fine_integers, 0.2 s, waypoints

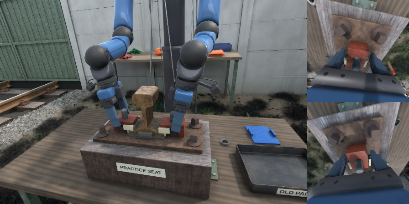R 576 -90 192, -1 21 -98, -100 -2 1, 73. L 573 117 191, 0 -21 -98, 100 1 0, 74. Base. Camera 1072 192 486, -87 -27 -40, -27 96 -7
57590,-8990,19178,-21310,20933,2387,7343,57331,11692,19133,21019,21198,-2179,7385,0,0,0

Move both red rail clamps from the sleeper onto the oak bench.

57543,-8992,19011,-21280,20886,2292,3686,57275,11691,18956,21010,21199,-2162,3385,-7,8,1
